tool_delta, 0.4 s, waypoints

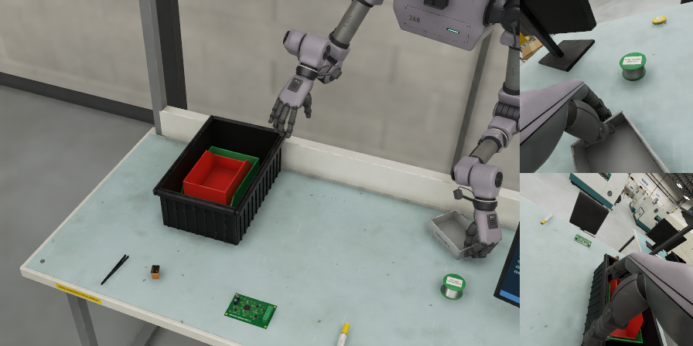R 107 1087 1537, 0 100 0, -61 0 -79, 96, tips 15 -12 123, 26 105 124, 5 106 125, -16 106 122, -40 102 103. L 593 1345 1272, -26 96 9, -31 -17 93, 0, tips 15 -39 124, 21 -53 126, 5 -52 124, -11 -49 122, -28 -49 110. Base. Camera 1370, 0 64 77, 100 0 0

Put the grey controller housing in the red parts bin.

L505503477500500501500t507458474i498527486m500509495r501508496l500499500 B500500500
